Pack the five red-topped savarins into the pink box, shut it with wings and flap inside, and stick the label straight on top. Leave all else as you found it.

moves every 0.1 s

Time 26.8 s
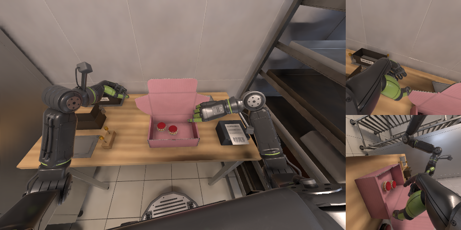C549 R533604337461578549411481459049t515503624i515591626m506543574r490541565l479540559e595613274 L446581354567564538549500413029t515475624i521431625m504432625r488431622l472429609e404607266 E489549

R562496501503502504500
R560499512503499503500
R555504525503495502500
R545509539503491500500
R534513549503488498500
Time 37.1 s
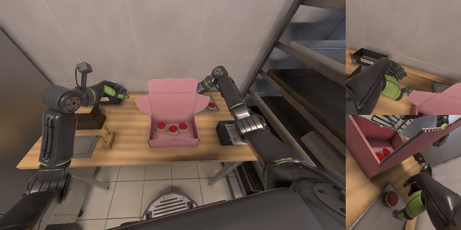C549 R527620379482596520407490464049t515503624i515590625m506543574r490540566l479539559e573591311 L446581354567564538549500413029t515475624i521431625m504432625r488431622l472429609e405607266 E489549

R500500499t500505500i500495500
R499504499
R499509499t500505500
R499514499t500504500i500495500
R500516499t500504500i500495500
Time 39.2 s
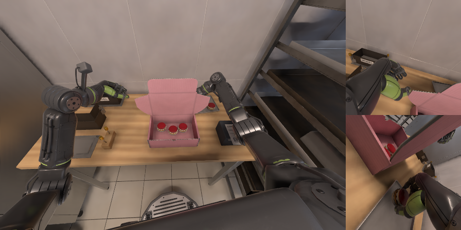C549 R526627379481596520407490464030t515515624i515576625m506544566r490541559l478540554e572593310 L446581354567564538549500413029t515475624i521431625m504432625r488431622l472429609e405607266 E489549

R512458497500501501500
R531463495499502502500m500501499r500501499l500501500
R548473493498503504500
R558480492497504505500
R559483490497505506500
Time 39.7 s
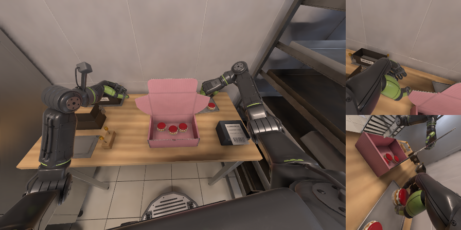C549 R548611377476595519406483469030t515515624i515576625m506545565r490542558l478541553e583589308 L446581354567564538549500413029t515475624i521431625m504432625r488431622l472429609e404607266 E489549

R557484481498505508500
R549485469499505511500e541506469
R533486455501505515500e542518455
R515488444501506517500
R494491441502505516500
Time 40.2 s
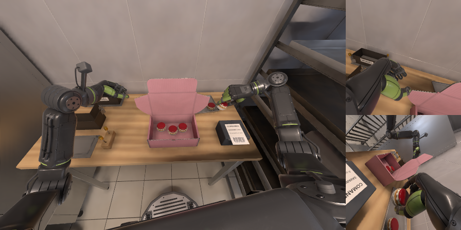C549 R565604356456587523411460479030t515515624i515576625m506545565r490542558l478541553e603596288 L446581354567564538549500413029t515475624i521431625m504432625r488431622l472429609e404607266 E489549

R478494444502504513500
R463498453501503508500
R453500464500503502500
R447501474499503497500
R445501482499502494500
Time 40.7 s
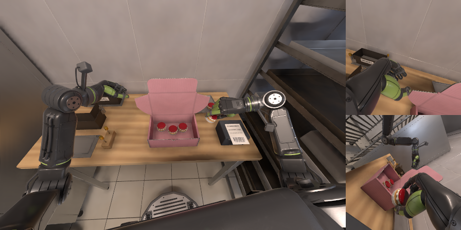C549 R544603337453584528412456484030t515515624i515576625m506545565r490542558l478541553e603609269 L446581355567564538549500413029t515475624i521431625m504432625r488431622l472429609e404607266 E489549

R444502487498501492500
R443503490498501491500e483504521
R443503492499502490500e477504527
R443502492499502490500e473502531
R443502492499502490500e467501534
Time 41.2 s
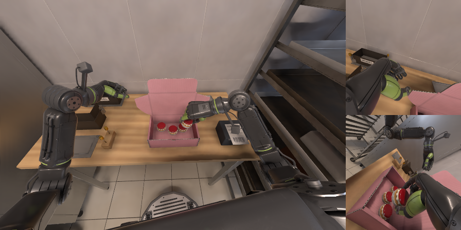C549 R514606332471592526405473488030t515515624i515576625m506545565r490542558l478541553e594611280 L446581354567564538550500413029t515475624i521431625m504432625r488431622l472429609e405607266 E489549

R443503492499501490500e460501535
R444504493499501490500e455500533
R448508494499502490500
R461520495500501493500
R477532496500501496500
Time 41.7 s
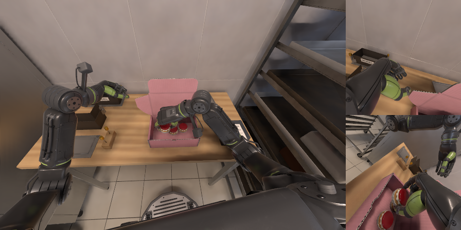C549 R490613329487596524401489490030t515515624i515576625m506545565r490542558l478541553e574612293 L446582354567564538550500413029t515475624i521431625m504432625r488431622l472429609e405607266 E489549

R491538498
R498538499
R501534500
R501527500
R500518499
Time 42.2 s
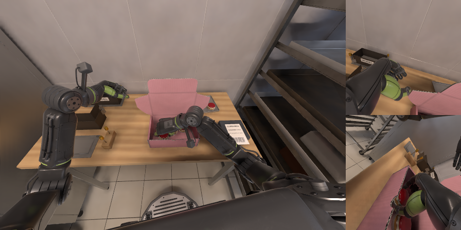C549 R489631329487596524401489491030t515515624i515576625m506545565r490542558l478541553e575617285 L446582354567564538550500413029t515475624i521431625m504432625r488431622l472429609e405607266 E489549

R500511499
R501505499
hold
hold
hold
R500498500t501503500i500497500
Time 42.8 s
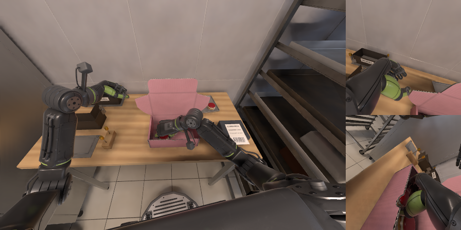C549 R489633329487596525401489491030t514515624i515576625m506545565r490542558l478541553e576618284 L446582354567564538550500413029t515475624i521431625m504432625r488431622l472429609e405607266 E489549

R500495500t500499500i500499500
R501487499t500498500i500502500
R501478499t499496500i500504500
R500467499t500490500i500511500m500499502r500500502l500500501e492493515
R501459499t500490500i500512500m500499505l501498503e491490519
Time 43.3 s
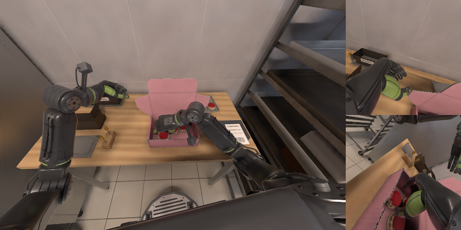C549 R488622329487596525401489491041t514508625i515584626m506544566r490542559l478541554e574616288 L446581354567564538549500413029t515475624i521431625m504432625r488431622l472429609e405607266 E489549

R509456499m500499507e498487519
R521460501499499502500m500500506r500500502l500500502e508486514
R539472503497498504500m500500504l500500502e525489501
R554483504496498505500r500500502e539492488
R561489504496499505500m500500502r500500502l500500502e544492480
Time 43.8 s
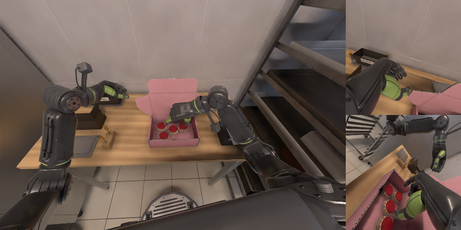C549 R507607331481596521402483489049t514503624i515590625m506543573r490542562l478539557e583610291 L446582354567564538549500413029t515475624i521431625m504432625r488431622l472429609e405607266 E489549

R562490505496499506500m500500501r500500502l500500502e541492478
R561490505495498506500r500500502e537491478
R560490506495498506500e532489480
R560491507496499505500r500499501l501500501e527488482
R560492509497499505500r500499501e522489486
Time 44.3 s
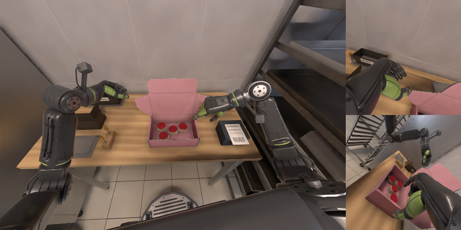C549 R539602334469594513405471489049t514503624i515590625m506543574r490541565l479539559e601605279 L446582354567564538549500413029t515475624i521431625m504432625r488431622l472429609e404607266 E489549

R559495514498500504500
R557498521499501503500r500499501
R550504531501503501500
R541510540504505499500
R531516546506507497500
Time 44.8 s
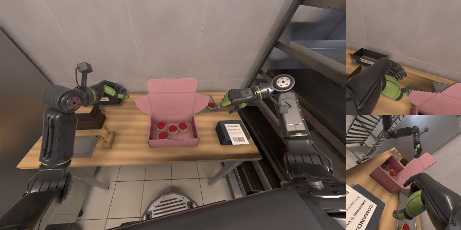C549 R565603349466593517406467492049t514503624i515590625m506543574r490540566l479539560e607598280 L446581354567564538550500413029t515475624i521431625m504432625r488431622l472429609e404607266 E489549

R522519550508509495500
R513521552508510493500
R506522551506511490500
R496523549503513486500
R486523545500514484500
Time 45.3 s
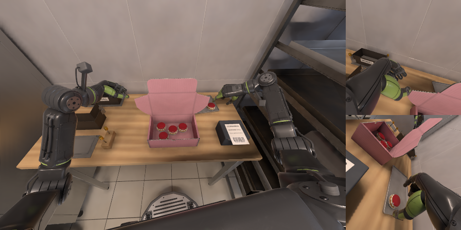C549 R569615376487595529402484509049t514503624i515590625m506543574r490540566l479539560e601595292 L446581354567564538550500413029t515475624i521431625m504432625r488431622l472429609e404607266 E489549

R481519536497513484500
R481514525496511486500
R488507512498507492500
hold
hold
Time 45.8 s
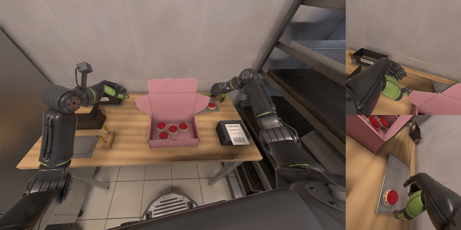C549 R564620385505597524402499522049t514503624i515590625m506543574r490540566l479539560e593592300 L446581354567564538550500413029t515475624i521431625m504432625r488431622l472429609e405607266 E489549

R500499499501500499500
hold
hold
hold
hold
R499504498t501504500i500495500
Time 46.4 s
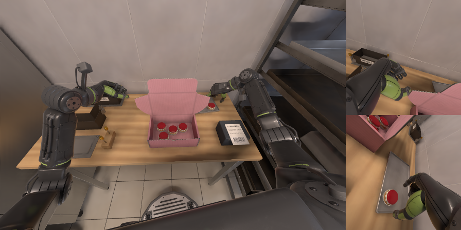C549 R564620385506597525402500522049t514503624i515590625m506543574r490540566l479539560e593593300 L446581354567564538550500413029t515475624i521431625m504432625r488431622l472429609e404607266 E489549

R499509498
R500514498t501504500i500495500
R500516498t500504500i500495500
R499517498t500504500i500495500
R499516499t500504500i500495500
